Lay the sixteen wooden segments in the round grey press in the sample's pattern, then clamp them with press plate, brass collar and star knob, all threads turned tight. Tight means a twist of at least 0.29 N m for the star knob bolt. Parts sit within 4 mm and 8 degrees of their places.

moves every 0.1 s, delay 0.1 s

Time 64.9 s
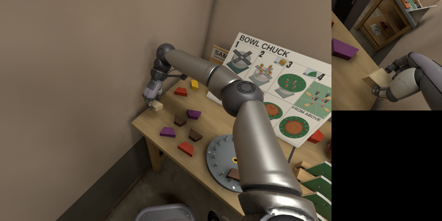C554 R489624346501600501440501420017t512517605i513556606m506537557r492534551e547572310 E494554

R500498499
Rt502518495m500500498r500501498
hold
hold
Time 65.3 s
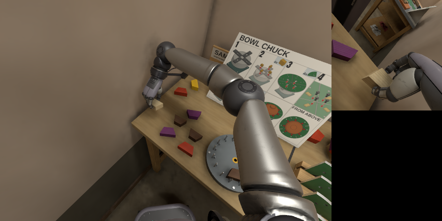C554 R489623346501600501440501420017t512517605i513556605m506537554r492534548e547571310 E494554

Rt502518496m500501499r500501499 B500500497
B499502490
B499504479
B498506466
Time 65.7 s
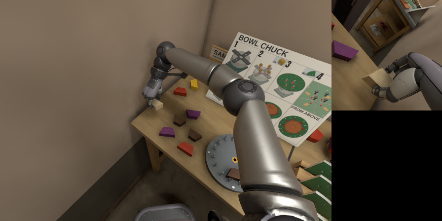C555 R489623346501600500440501420017t513517604i513556605m506538553r492536547e547571310 E494554

B497508455
B496510445
B496511437
B496512430
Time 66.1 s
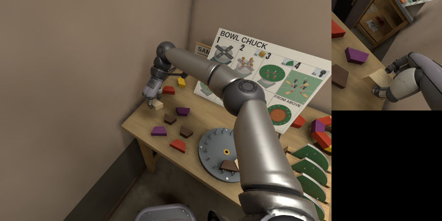C555 R489623346501600501440501420017t513517604i513556605m506538553r492536547e547571310 E494554

B496513424
B496514420
B496515418
B496515417
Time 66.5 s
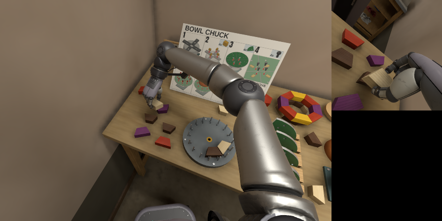C554 R489623346501600501440501420017t513517604i513556605m506538553r492536547e547571310 E494554

B496514419
B496513422
B496513428
B496512434
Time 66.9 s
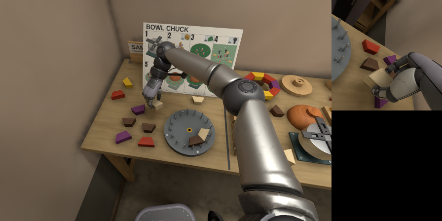C554 R489623346501600501440501420017t513517604i513556605m506538553r492536547e547571310 E494554

Rt503518496r500501500 B496510442
B497508452
B498506463
B498505474
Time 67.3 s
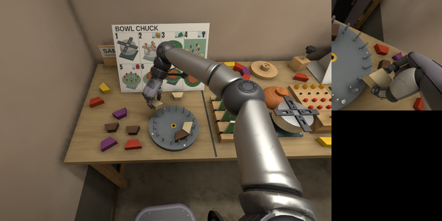C554 R489623346501600501440501420017t514517604i513556605m506538553r492536547e547571310 E494554

B499503485
hold
hold
hold
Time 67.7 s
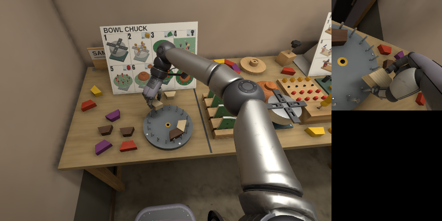C554 R490623346501600501440501420017t514517605i513556605m506538553r492537547e547571310 E494554

hold
hold
R512497495500507500500
R527496492500514500500
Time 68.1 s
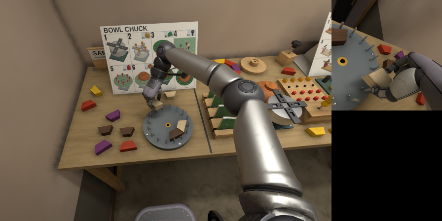C554 R489623346501600501440501420017t514517605i513556605m506538553r492537547e547571310 E494554

R544498488500522500500
R552502485500525500500
R549507486500524500500
R541509488500521500500
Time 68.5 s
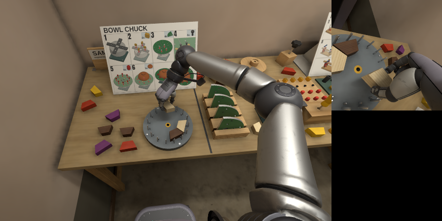C554 R504623342501600501422501438017t514517605i513556605m506538553r492537547e565569306 E494554

R528509491500515500500t500518496i502484495e535505480
R518509494500510500500
hold
R503502498
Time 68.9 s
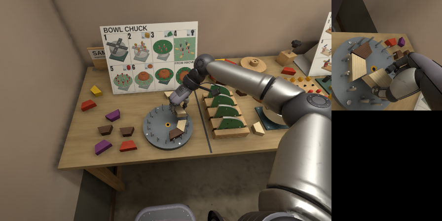C554 R514626340501600501412501452017t514517604i513556605m506538553r492537547e579570298 E494554

R500500499500501500500
hold
hold
R499507500500499500500
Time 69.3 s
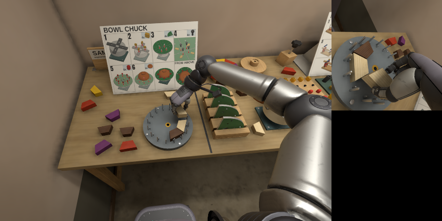C554 R514626340501600501412501453017t514517604i513556605m506538553r492537547e580571298 E494554

R499515500501498500500
R499523500
R499525500
R500521499
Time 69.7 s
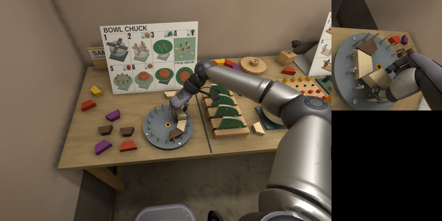C554 R514632340501600501412501452017t514517604i513556605m506538553r492537547e579572298 E494554

R500515498
R501509498
hold
R500502499
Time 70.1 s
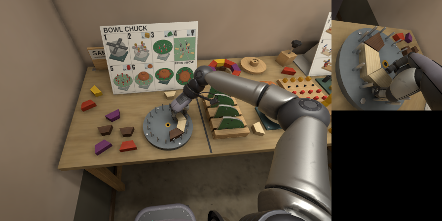C554 R514637340500600501412501452017t513517604i513556605m506538553r492537547e579574298 E494554

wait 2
Rt500509498i501491498
R499499499t501500500i500499500
R499498499t500498500i500501500
R499496499t500498500i500503500
R500492499t500497500i500504500
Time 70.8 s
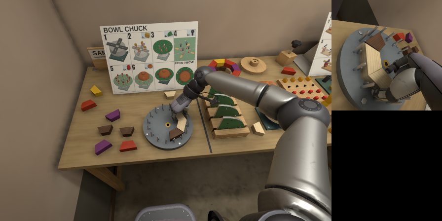C554 R515637340500600501412501452020t513515605i513557606m506538553r492537547e579575298 E494554

R500487499t500493500i500510500m500499502r500499502
R499480499t499490500i500513500m500499506r500499504
R497475499500501500500t499494500m500498506r500499504
R486472497500509501500m500500506r500499505
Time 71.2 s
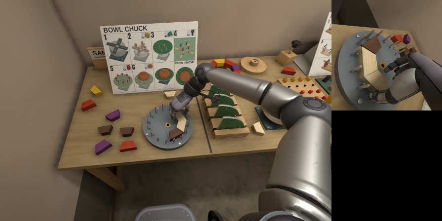C554 R515633340500600502412501452033t513507605i513569606m506537557r492536550e580573298 E494554

R473473495500519501500r500499504e503490498
R458477492500529500500i500501500m499501503r500499504e502488498
R447481491500536500500r500499502e496485502
R441487490500540500500
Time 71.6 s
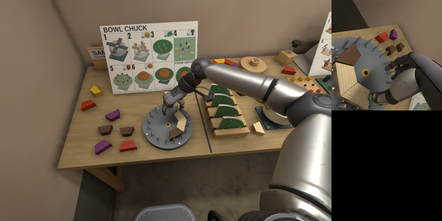C554 R505624338501600501404501473036t513506605i513572606m505537562r492534555e580569297 E494554

R438492489500541501500
R440495489500540501500
R442496489500538502500
R445499490500536502500
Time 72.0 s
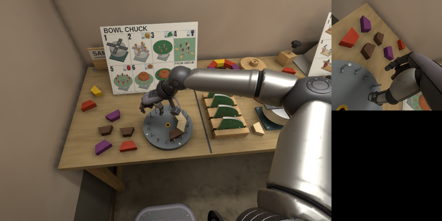C554 R485622335502600501402502520036t513506605i513572606m505537562r492534555e574560300 E494554

R447502490500535501500e445466510
R447506490500536501500e442483511
R444510490500538501500e437499512
R441513490501540502500e429509511
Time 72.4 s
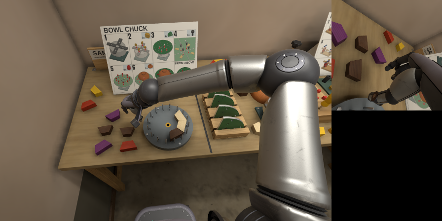C554 R468623332502600500419501558036t513506605i513572606m505537562r492534555e556548304 E494554

R439516490501542501500e421515506
R441518490501541501500e421520500
R448518491501536501500
R460517492501528501500
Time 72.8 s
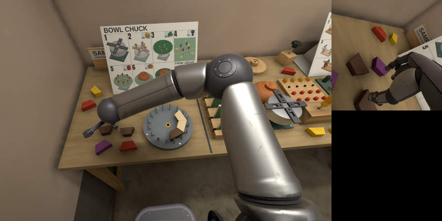C554 R448629328501600500454501589036t513506605i513572606m505537562r492534555e531552307 E494554

R473515494501520501500
R484512496500513501500
hold
R497503499
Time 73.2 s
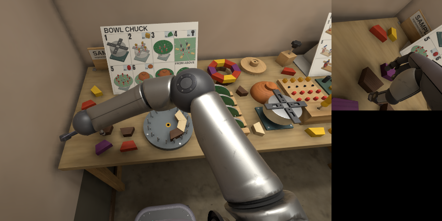C554 R439634327500600500476500597036t513506605i513572606m505537562r492534555e515558304 E494554

hold
hold
hold
R501507501t500504500i500496500
R501515501500500499500
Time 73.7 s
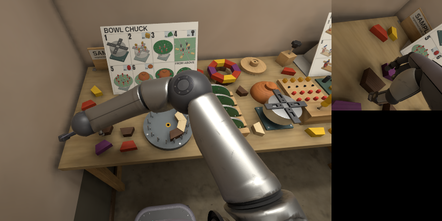C554 R438635327499600500477500597036t513506605i513572606m505537562r492534555e513559304 E494554

R501521501t500504500i500496500
R500521500t500504500i500496500
R500515500t500504500i500495500
Rt500504500i500495500
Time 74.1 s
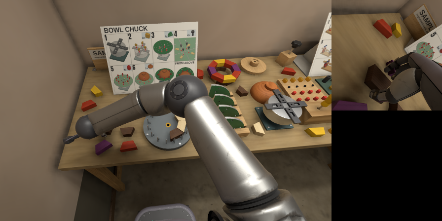C554 R438641327500600500477500597028t513511605i513567606m505537562r492534555e512562303 E494554

Rt500504500i500495500
R500500499t500504500i500494500
R500500499t500504500i500494500
Rt500504500i500494500
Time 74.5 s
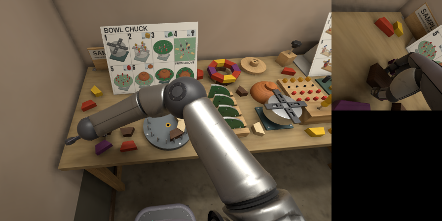C554 R438643327500600500477500597021t513516605i513561606m505537562r492534555e511563303 E494554

Rt500505500i500494500
R500498499t500503499i500495499
R500492499t500510498i501489497m500500498r500500498
R502484500t501516496i502483495m500500497e506494502
R510474503500503500500t501518496i502483495r500500497
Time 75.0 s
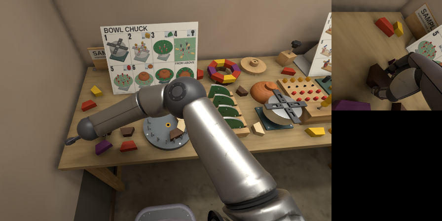C554 R438642327500600500477500597018t513517605i513557606m505537562r492534555e512563303 E494554

R521468506500506500500t502519495i503482494m500500497
R536464510500509500500r500500498
R549465513500511500500m500500497r500500498e542472506
R558466515500513500500t501518496r500500498e550474505
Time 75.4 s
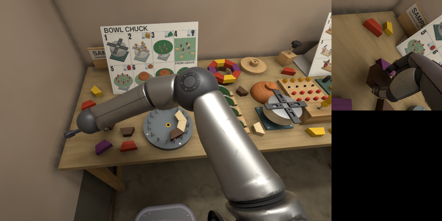C554 R444633329500600500482500598016t513518604i513557605m505537558r492534552e518557305 E494554

R562470516500514500500
R564475517500514500500m500500498r500500498
R565482517500514499500e551485497
R566490517500514499500
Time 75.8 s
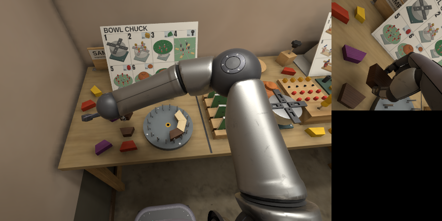C554 R464622335500600500497500600016t512518604i513557605m505537556r492534550e535548306 E494554

R567497518500515499500t502519495m500500498r500501499
R567503518500515499500
R565507518500515500500e544504492
R557511515500513500500m500501499r500501499
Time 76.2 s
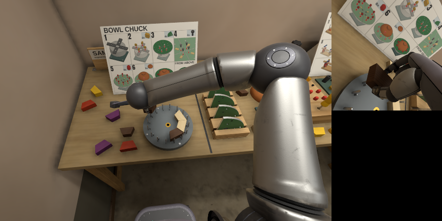C554 R487620341500600500514500599016t512518604i513557605m505537553r492535548e552545304 E494554

R546513512500510500500
R531513508500507499500
R519512505500505499500
R509508502
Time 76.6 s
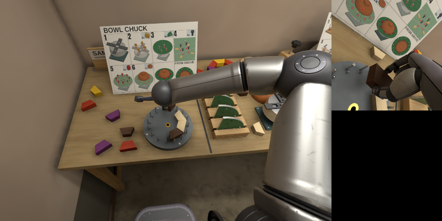C554 R504624346500600500527500596017t512518604i513557605m505538552r492536547e563547302 E494554

hold
hold
R499499499
hold
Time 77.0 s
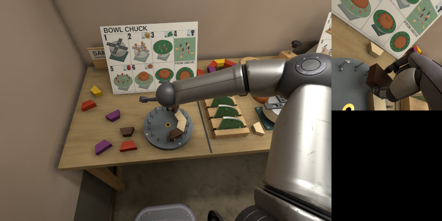C554 R507626347500600500530500596017t512518604i513557605m505538552r492536547e564548302 E494554

Rt503518496i502483495r500501499
hold
R499503500500501500500
R498509500500502500500
R498517500500503500500
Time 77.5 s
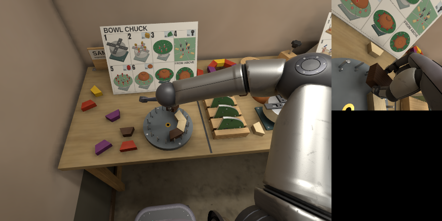C554 R507626347500600500530500595017t514518605i513557606m505538552r492536546e564548302 E494554

R498524499
R499524499e496514506
R501519499e497514505
R502511500
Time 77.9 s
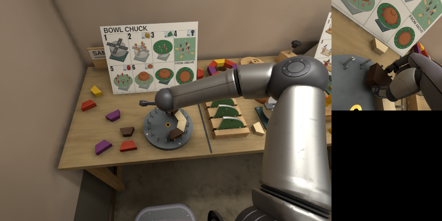C554 R507633347500600500532500595017t514518605i513557606m505538552r492537546e561552304 E494554

R502506500
hold
R500502499
hold
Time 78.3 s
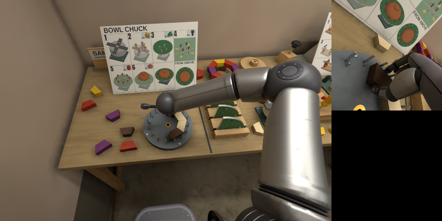C554 R507637347500600500532500595017t514518605i514557606m505538552r492537546e562554305 E494554

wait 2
R499499500t501509498i501491498
R499498500t500499500i500499500
R499497500t500498500i500501500
R499496499t500498500i500503500
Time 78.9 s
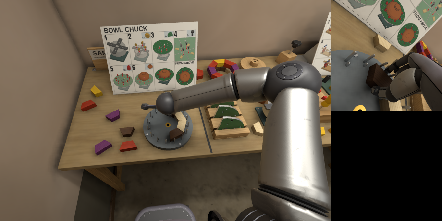C554 R507637347500600500532500595019t514516605i513558606m505538552r492537546e562554305 E494554

R499492499t500497500i500504500
R499488499t500493500i500509500m500499502r500499502
R500482499t500490500i500513500m500500505r500499504
R502476500t499493500m500500505r500499504
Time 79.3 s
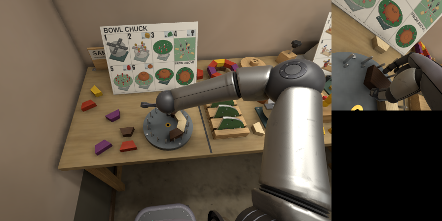C554 R507634347500600500532500595027t513511605i513565606m505538553r492536547e562553304 E494554

R511470504500503500500m500500505r500499505
R524465509500506500500i499502500m500500504r500499504
R539460515500510500500m500499504r500499504e529487481
R550457520500512500500m500499503e534489478
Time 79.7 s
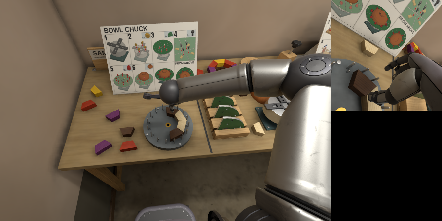C554 R512624349500600500536500593037t513506605i513573606m505537560r492534553e566548301 E494554

R557456523500513499500e533491477
R560458524500514499500r500500501e530493477
R563466524500514499500
R565475525500515500500
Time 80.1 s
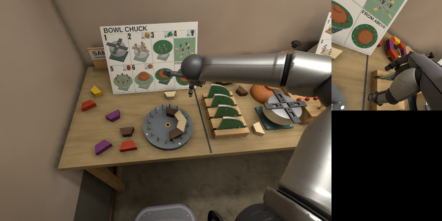C554 R531610357500600500550500587036t513506605i512573606m505536562r492534555e577544294 E494554

R568485527500515500500
R570493528500516500500e515509492
R571503528500516499500e511513497
R570511527500516499500e507515501
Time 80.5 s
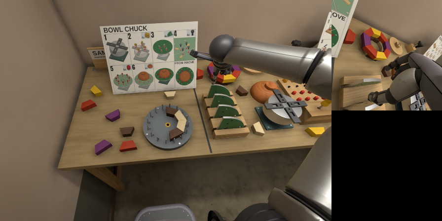C554 R555605367500600500565500576036t513506605i512573606m505536562r492534555e584545289 E494554

R566522526500515499500e502517506
R562533524501514499500e498521511
R556545522501513499500e494526515
R551551520501512499500
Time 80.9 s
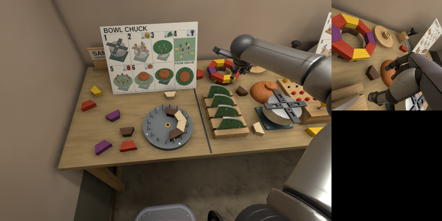C554 R578613376500600499577500564036t513506605i512573606m505536562r492534555e585551290 E494554

R541549516501510500500
R532542513501508500500
R521532508501506500500
R513523505
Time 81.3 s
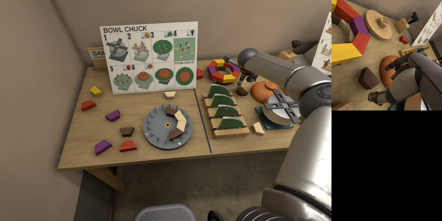C554 R592629381500600499584501554036t513506605i512573606m505536562r492534555e581561296 E494554

R506513502
hold
hold
hold
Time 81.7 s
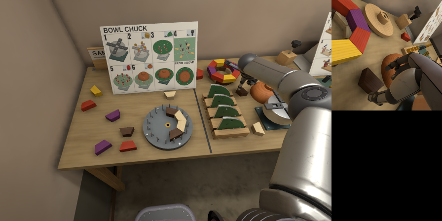C554 R594634382500600500585500552036t513506605i512573606m505536562r492534555e579565298 E494554

hold
hold
R499498499
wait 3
R499506499t500503500
R498514499t500504500i500499500
R498519499
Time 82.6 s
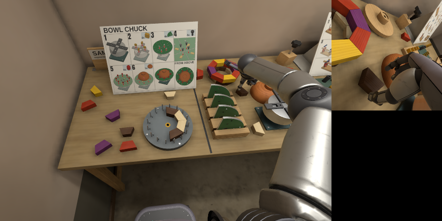C554 R594635383500600500585500552035t513507605i512573606m505536562r492534555e579565298 E494554

R498518500t500503500
R499513500t500504500i500499500
R499509499
Rt500503500i500504500
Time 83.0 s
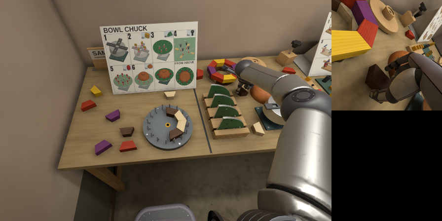C554 R594641383500600500585500552030t513511605i512572606m505536562r492534555e577568299 E494554

R499502499t500503500
R499501499t500503500i500504499
Rt500504500i500503499
Rt500504500i500503500
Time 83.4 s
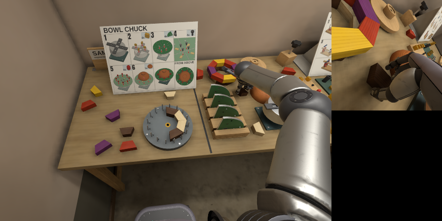C554 R594642383500600500585500552029t513514605i512576606m505536562r492534555e577569300 E494554

Rt500504500i500502500
Rt500503500
Rt499503500i500501500
Rt499503500
Rt500504500
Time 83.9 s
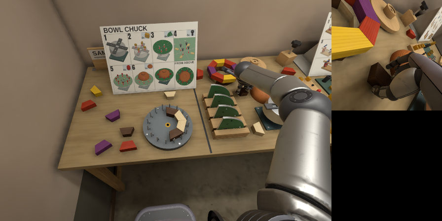C554 R594643383500600500585500552026t513519605i512579605m505536562r492534555e577569300 E494554

hold
Rt500504500
Rt500504500
hold
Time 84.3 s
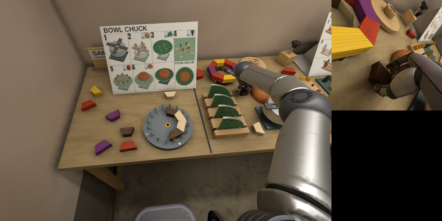C554 R594642383500600500585500552023t513523605i512580605m505536562r492534555e577569300 E494554

Rt500503500
Rt500504500
hold
Rt500479500i500493500
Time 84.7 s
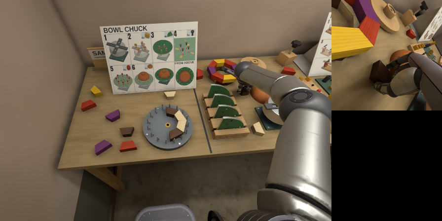C554 R594642383500600500585500552019t513527605i512580605m505536562r492534555e577569300 E494554

hold
R499497499
R499496499
R499493499
